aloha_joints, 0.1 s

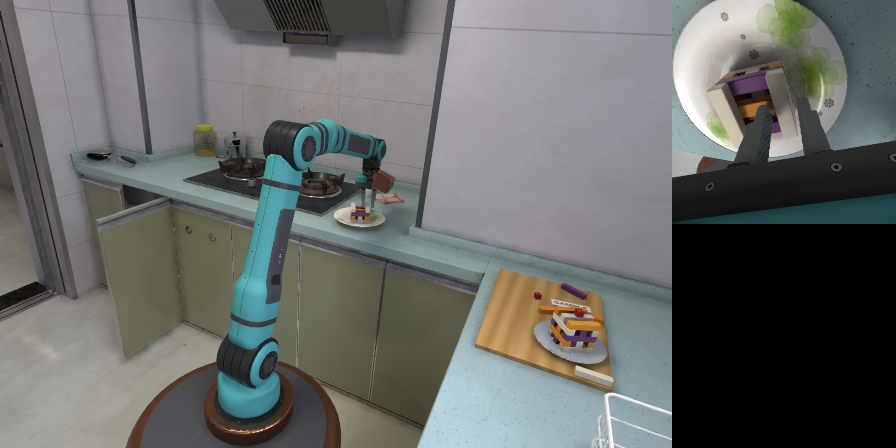R joints 5 14 92 0 74 150, 787 -68 457, 0 1 -100, 41 -91 0, 27. Base. Camera -697 -561 1030, 85 36 -39, 41 -91 6
[0.095, 0.240, 1.599, 0.005, 1.299, 2.622, 0.24, 0.000, 0.000, 0.000]

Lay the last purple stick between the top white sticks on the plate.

[0.117, 0.202, 1.596, -0.001, 1.335, 2.602, 0.61, 0.000, 0.000, 0.000]
